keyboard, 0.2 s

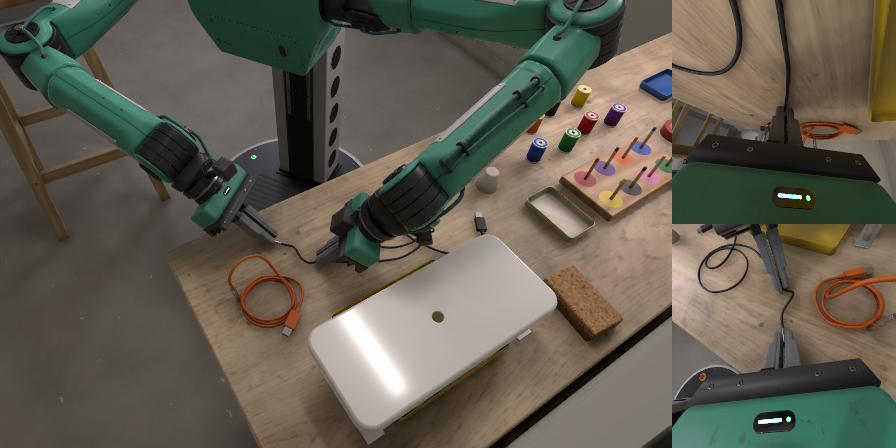R -95 646 483, 70 68 -23, -33 2 -94, 4. L 2 646 443, -57 82 8, -13 0 -99, 2. Camera 664, 3 78 62, 100 -3 0

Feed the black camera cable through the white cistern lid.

R> a8 w1 x4 L> d3 r1 w3 e6 x2
